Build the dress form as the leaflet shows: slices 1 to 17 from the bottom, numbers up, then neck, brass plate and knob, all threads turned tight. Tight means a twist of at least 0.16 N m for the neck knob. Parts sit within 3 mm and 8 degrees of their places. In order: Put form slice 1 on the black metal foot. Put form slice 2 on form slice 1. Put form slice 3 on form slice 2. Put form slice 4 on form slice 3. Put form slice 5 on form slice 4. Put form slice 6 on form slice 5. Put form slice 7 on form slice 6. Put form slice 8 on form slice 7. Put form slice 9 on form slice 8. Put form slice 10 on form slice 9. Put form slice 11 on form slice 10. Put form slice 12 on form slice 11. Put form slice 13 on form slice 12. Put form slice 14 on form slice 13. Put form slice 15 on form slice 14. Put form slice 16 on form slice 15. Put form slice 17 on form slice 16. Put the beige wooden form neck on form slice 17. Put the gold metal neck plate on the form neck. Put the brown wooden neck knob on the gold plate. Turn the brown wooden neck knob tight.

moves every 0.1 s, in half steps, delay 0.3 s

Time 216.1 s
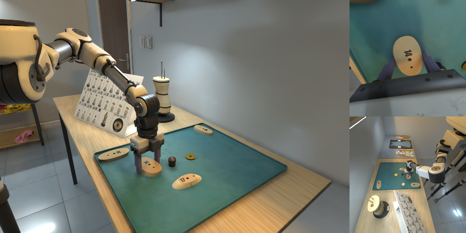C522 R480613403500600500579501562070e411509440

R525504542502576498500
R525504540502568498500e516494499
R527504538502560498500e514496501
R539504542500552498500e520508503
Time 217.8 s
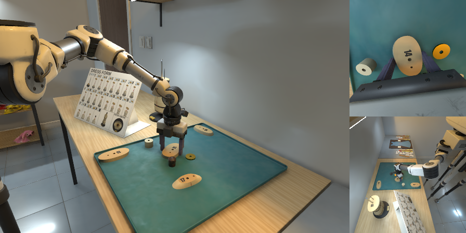C522 R500612426500600501592500461070e422509440

R529490486486500471500
R537494484491500479500e484520503
R545496479495500488500e514512503
R551500477e542508501
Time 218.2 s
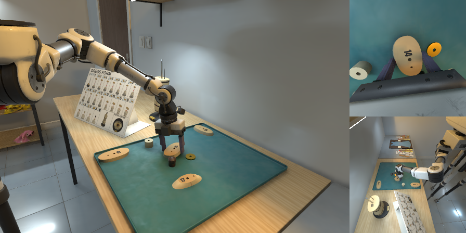C522 R503610425519598493590480462070e412513441

R551500477e548508501
R543500479e538508501
R531500486500500498514e526508500
R516502493e514502499
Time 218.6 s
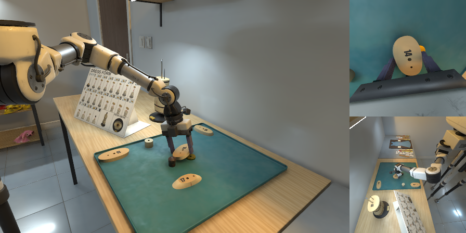C522 R513610420523597491589475462069e419515441

hold
hold
hold
hold
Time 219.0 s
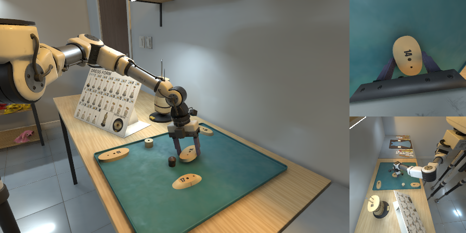C522 R518610418524597491589474462075e423516441

R496504502502498500500
R498502504512496503500
R502502504526496506500
R506504506546494503500
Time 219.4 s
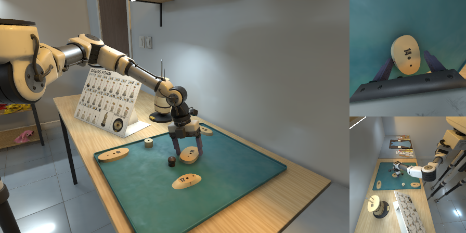C522 R518609418524597492589474462083e423515441

R506504506564492500500
R504504506574492495500
R506502506575494489500
R506498502563496486500
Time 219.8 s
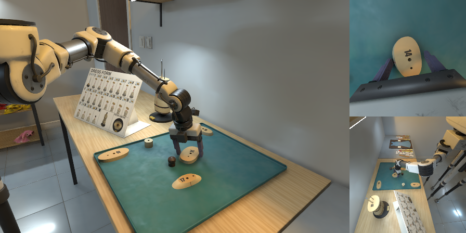C522 R519610419522595523591489461083e436508438

R502496498545498489500
R498498498524500494500
hold
R500502502502500500500
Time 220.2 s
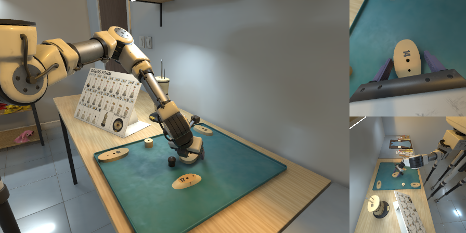C522 R520610419527573563592499461083e454511432

hold
R500500500
R498500500
R496504500500502502500
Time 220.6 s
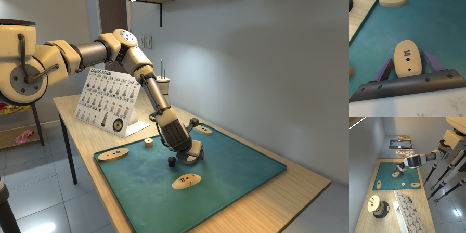C522 R520610419528570566592499461083e455512432

R496506502500504502483
R498504500
R498504500
hold
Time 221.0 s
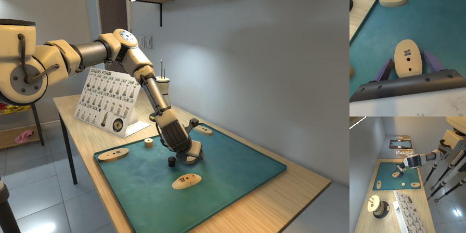C522 R519611419529570565591500459084e455512432

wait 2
R498492502
R498476504
R497450512500496500500
R492428525500490500500e460462509
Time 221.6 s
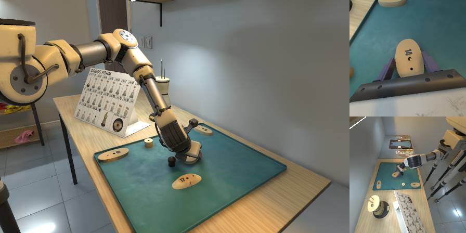C522 R519611419529570565591500459070e455511432

R487412545500484498500e439462514
R480404563502478498500e429456515
R477400576502474500500e427466513
R475400582502472500500e429474511
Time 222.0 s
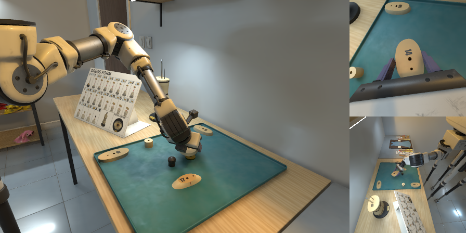C522 R518598423526570566593500464070e446504434

R472404586502470500500e433490510
R470406590502468500500e444484504
R470410592502468500500e458474497
R472410592502468500500e464492500
